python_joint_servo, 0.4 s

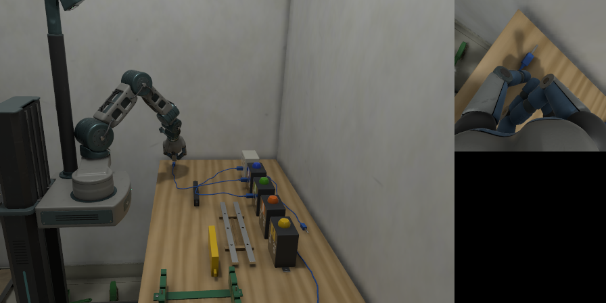R joints -97 59 40 105 -23 10 54, 340 569 66, 6 54 -84, 99 -11 0, 4, tips 0 -12 157, -23 0 99, 0 11 157, 10 0 138. Torso joints 586. Base. Camera 373 -1263 770, 12 93 -34, 99 -11 4
arm.servo_j([-1.694, 1.024, 0.702, 1.826, -0.401, 0.175, 0.937])
arm.gripper.move(0.004)
arm.move_thumb(0.000, -0.012, 0.157)
arm.move_index(-0.023, 0.000, 0.099)
arm.move_middle(0.000, 0.011, 0.157)
arm.move_ring(0.010, 0.000, 0.138)
torso.move(0.586)
base.move(0.000, 0.000, 0.000)

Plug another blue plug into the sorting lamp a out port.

arm.servo_j([-1.682, 0.990, 0.740, 1.797, -0.424, 0.182, 0.898])
arm.move_ring(0.011, 0.000, 0.137)
